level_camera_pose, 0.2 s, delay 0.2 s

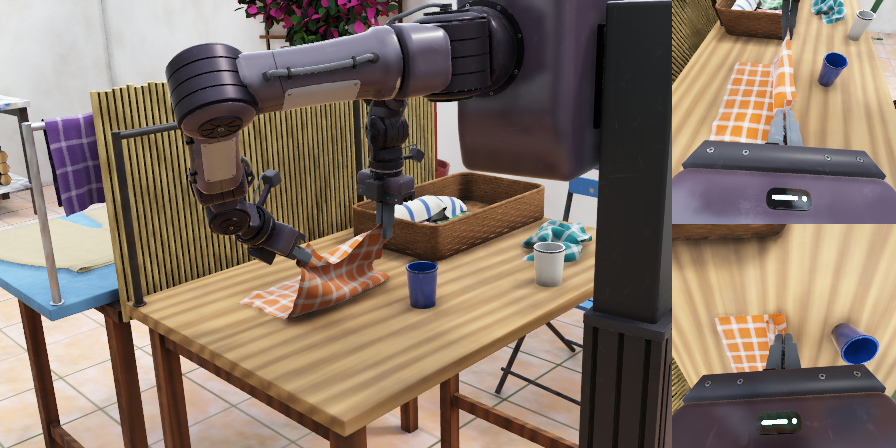R 74 473 1466, -5 100 4, 72 6 -69, 2. L -84 455 1293, 51 62 60, 73 6 -68, 2. Camera 583, -2 29 96, 100 5 0
R518618616495600504572506431002 L479614573551562560573506432002

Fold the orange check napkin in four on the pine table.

R517624617496600504572505431000 L478621574552562560573506431000
